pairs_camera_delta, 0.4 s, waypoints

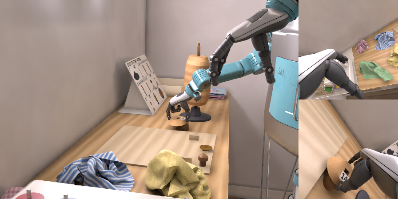R 130 85 1602, 5 90 43, -94 -10 33, 46, tips 15 4 125, 16 86 126, 6 44 63. L 186 -43 703, -2 97 24, 99 -1 13, 96, tips 15 12 123, 21 -106 124, 4 -106 125. Base. Camera 1289, 2 -97 -24

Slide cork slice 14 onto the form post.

R: position x=+14 y=+2 z=-7 rotation rx=+0.7 ry=+0.1 rz=-0.2 grip=-15 thumb thumb_x=+2 thumb_y=+31 thumb_z=-3 index index_x=+2 index_y=-30 index_z=-4 middle middle_x=+0 middle_y=+0 middle_z=+0 | L: position x=+0 y=+0 z=+0 | base forward=+0 left=+0 turn_left=+0.0
